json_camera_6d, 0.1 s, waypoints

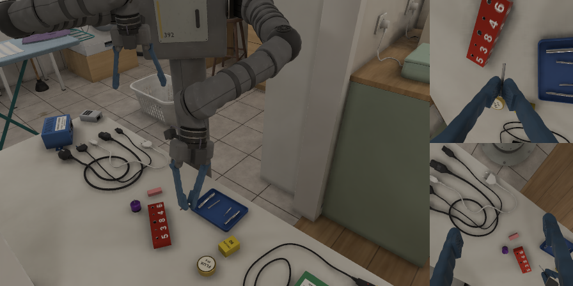R -221 -178 955, 3 82 58, 100 -6 3, 124. L -68 150 804, -10 96 25, 84 -6 55, 3. Camera 677, -3 -82 -58
{"right": {"position": [-0.221, -0.178, 0.955], "rotation": [-0.057, -0.576, 0.816, 0.998, -0.060, 0.028], "gripper": 0.124}, "left": {"position": [-0.068, 0.150, 0.804], "rotation": [-0.540, -0.261, 0.800, 0.836, -0.055, 0.546], "gripper": 0.003}}

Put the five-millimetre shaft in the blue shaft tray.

{"right": {"position": [-0.221, -0.178, 0.955], "rotation": [-0.057, -0.576, 0.816, 0.998, -0.060, 0.028], "gripper": 0.124}, "left": {"position": [-0.047, 0.147, 0.817], "rotation": [-0.701, -0.367, 0.611, 0.698, -0.178, 0.694], "gripper": 0.000}}
